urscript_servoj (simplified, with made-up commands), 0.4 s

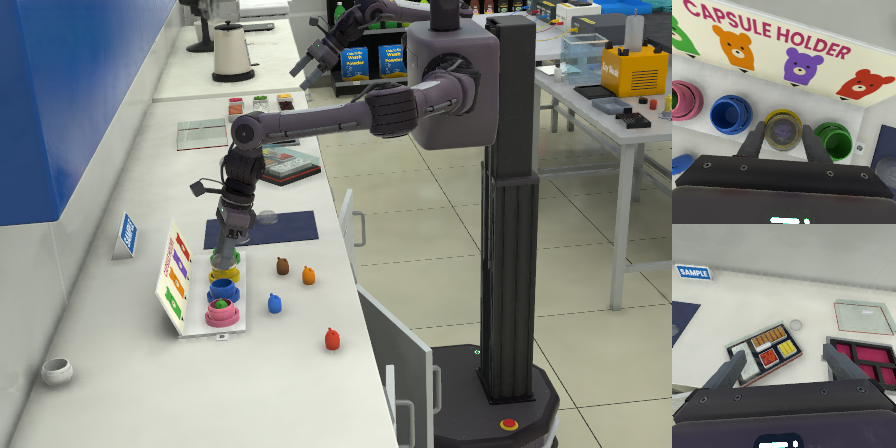R joints 82 122 -58 144 -55 5 -73, 404 -370 1109, 75 8 -66, 21 -97 11, 110. L joints 101 57 -109 80 -65 -3 -55, 608 399 917, 32 7 -94, 20 -98 0, 51. Torso joints 699. Base. Camera 450 2042 1664, -5 -92 -39, -100 8 -6
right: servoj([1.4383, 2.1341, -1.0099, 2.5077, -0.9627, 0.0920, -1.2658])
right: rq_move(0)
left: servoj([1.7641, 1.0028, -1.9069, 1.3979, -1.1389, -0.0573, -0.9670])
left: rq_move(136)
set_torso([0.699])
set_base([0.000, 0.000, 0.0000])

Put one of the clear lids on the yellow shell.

left: servoj([1.7564, 1.0024, -1.9079, 1.3965, -1.1309, -0.0595, -0.9678])
left: rq_move(150)
set_base([0.000, 0.000, -0.0001])
